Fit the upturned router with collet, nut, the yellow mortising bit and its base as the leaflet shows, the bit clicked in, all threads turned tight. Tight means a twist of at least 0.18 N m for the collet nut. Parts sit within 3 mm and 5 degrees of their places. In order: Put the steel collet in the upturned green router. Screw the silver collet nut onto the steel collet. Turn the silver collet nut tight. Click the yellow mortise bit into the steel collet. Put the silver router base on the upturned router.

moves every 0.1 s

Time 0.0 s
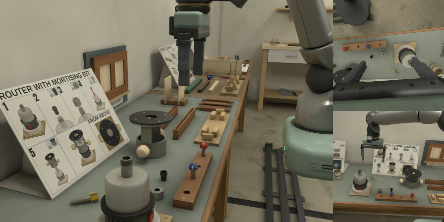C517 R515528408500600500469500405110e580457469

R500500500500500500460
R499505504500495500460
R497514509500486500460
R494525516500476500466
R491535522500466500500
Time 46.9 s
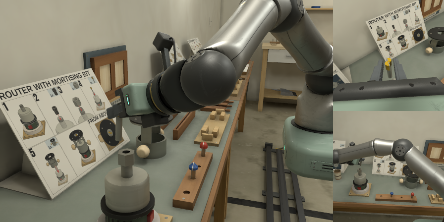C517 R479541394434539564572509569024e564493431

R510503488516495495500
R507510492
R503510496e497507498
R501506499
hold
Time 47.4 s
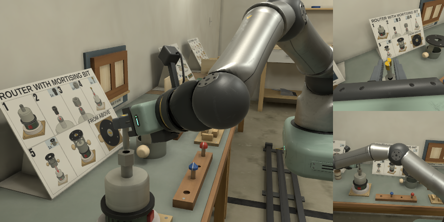C517 R481545391433535565570500571024e565497427

R500500500500500500500
hold
hold
R500504500
R499508500
R499509500
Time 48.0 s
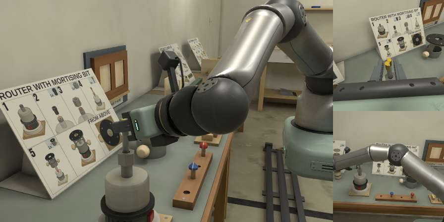C517 R481547391433535566570500571024e564498427

R500508500
R501510500
R500512500
R500508500
hold
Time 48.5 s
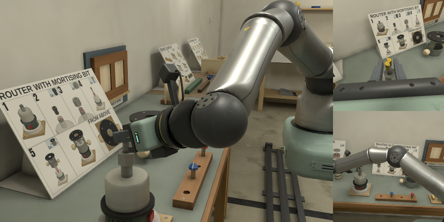C517 R481552391433535566570500571024e564500426

hold
R500504500
R500508500
R500511500
R500512500
R500512500
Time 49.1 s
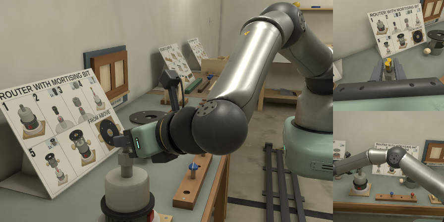C517 R481554391433534566570501571024e564502425

R499514500
R499514500
R499509500500500499500
hold
hold
R500504500
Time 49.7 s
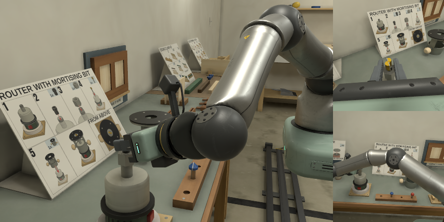C517 R481556391433534566570501571024e563503425

R500500500
R500499500
hold
R500499500
hold
R500499500500500500518
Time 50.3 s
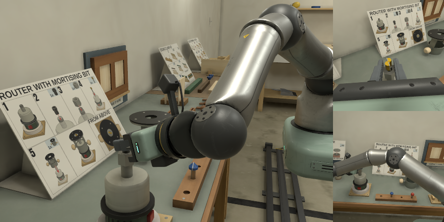C517 R481556391433535566570500571024e563502425

hold
hold
hold
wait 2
R507489493
R514476488501499499492
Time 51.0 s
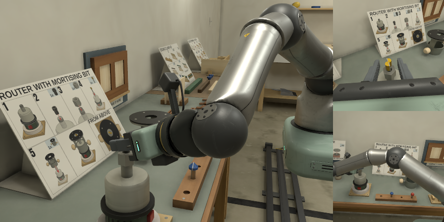C517 R482554390433535566570500571042e564502425

R516466497507497495500
R513467513515494491500
R513485531522491487500e504466522
R517506544527490485500e502468526
R518518551526491485500
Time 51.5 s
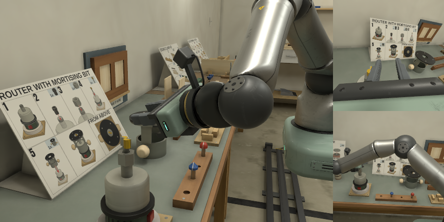C517 R491544400430526566557464574034e568486433

R519523551523493487500
R519525551521494488500
R519525552521495487500
R519525552521495487500
R519525552522496488500
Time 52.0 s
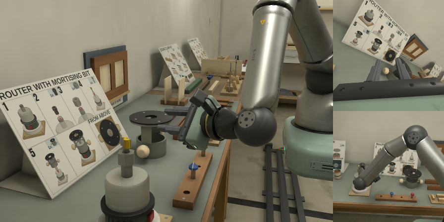C517 R502557429427516566534425556034e570477441

R519525551522497488500e492502507
R519524550521497488500
R519524551521497488500
R519524550522498488500
R517523548523499488500
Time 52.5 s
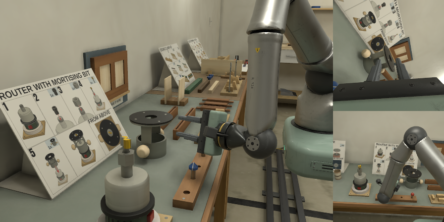C517 R512570457425505565511403521034e565480443

R513520545522499488500
R504513536513499493500
R495508526
R494504514
hold
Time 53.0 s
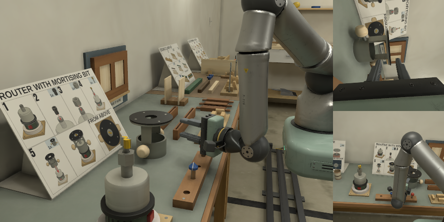C517 R514577474424500565500400500034e559487444

hold
hold
hold
hold
R490499508500501500500
R479499517
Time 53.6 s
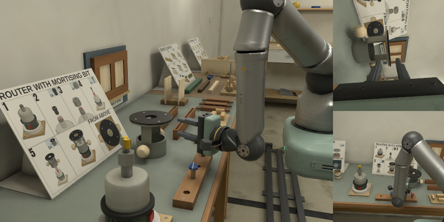C517 R511576477425500566500400500034e558487445

R476500521
R477500520500500499500e491500517
R477500519
R478500519
R481500516
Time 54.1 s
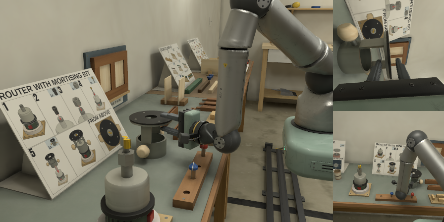C517 R499577487425500566500400500034e554487453

R484500513
R491500508
hold
hold
R500500500500500500466
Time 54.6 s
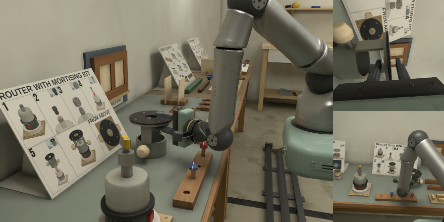C517 R495577490425501566499400500034e552487455

hold
hold
hold
hold
hold
R500485497
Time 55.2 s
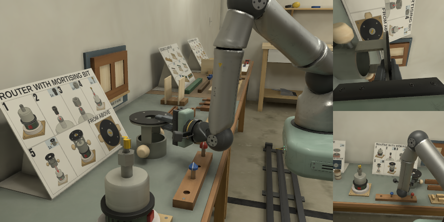C517 R495576490425501566499400500011e552487455

R499472491
R499465479
R498466466
R497467457
R497468454501500502500
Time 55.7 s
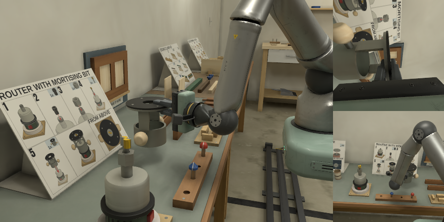C517 R494560476425502566498400501011e564474454

R496468452
R497468452e514492493
R497467452
R496468452
R497468451
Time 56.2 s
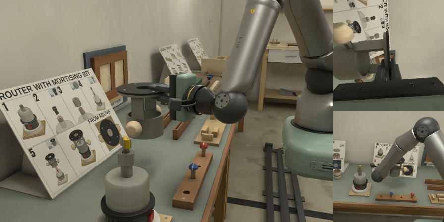C517 R492543450425501566499400500011e573469450

R497468452
R497468452501500501500
R496468452
R496469452
R497469452500500502500
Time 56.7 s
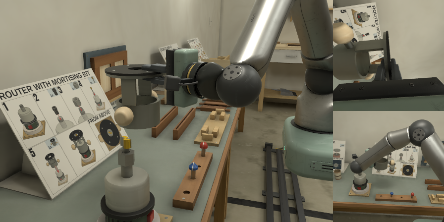C517 R490525420426501567498400500011e577471442

R497470450
R497474449
R497483448
R497494448
R497509457
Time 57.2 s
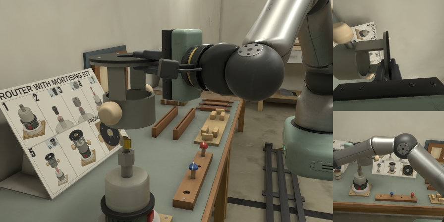C517 R489516395426502567499400501011e576484428

R498520470501500501500
R498525483
R499525492e493519492
R500525497
R499525500
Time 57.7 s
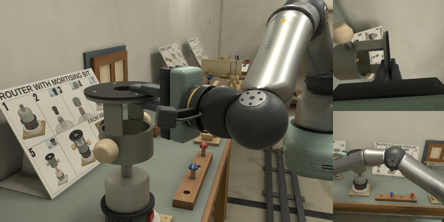C517 R488530385426501567499400501011e573498420

R500524500
R500521501501500501500
R500513501
R500505500
R501499500501500501500
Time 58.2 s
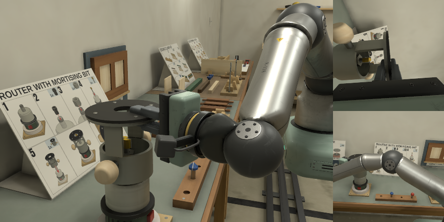C517 R488539385426501567499400501011e572502418

hold
R500498501501500502500
hold
R500499500
hold
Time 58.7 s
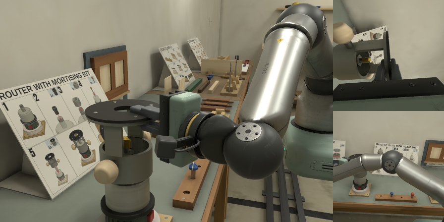C517 R488539385426500567500400500011e572502418

R500503500
R500506501501500501500
R500507500
R500507500
R500508500501500501500
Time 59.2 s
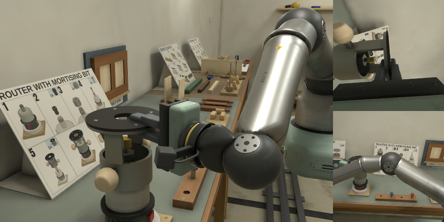C517 R488543385426500567500400500011e571504417

R500510501
R500513500
R500517500
R500517500
R500514500
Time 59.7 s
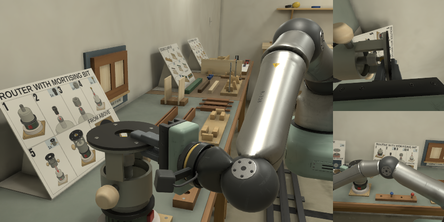C517 R487552385426500567500400500011e570509415

R500512500
R501509500
R501504500
hold
hold
R500501501500500500523
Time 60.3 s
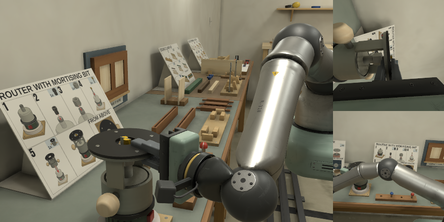C517 R488555385426500567500400500011e570512415

hold
R500501500
hold
R506500495
R515500486
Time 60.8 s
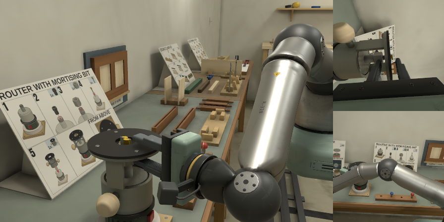C517 R489556384426499567500400500034e571512414

R523501478
R527501476
R527494476e522506484
R526484477e526500485
R522478480e520496491
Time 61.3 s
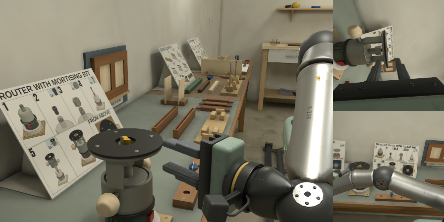C517 R504551371426499567500400500034e581515407

R515478486
R509484492
R504492496
hold
hold
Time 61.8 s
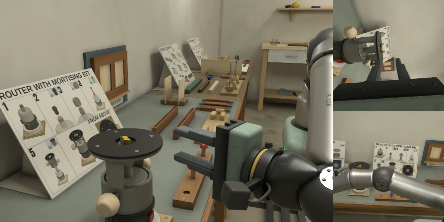C517 R507546367426500567500400500034e584514405

hold
hold
hold
hold
hold
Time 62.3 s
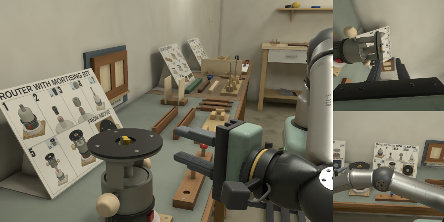C517 R507546368426499567500400500034e584514405

done
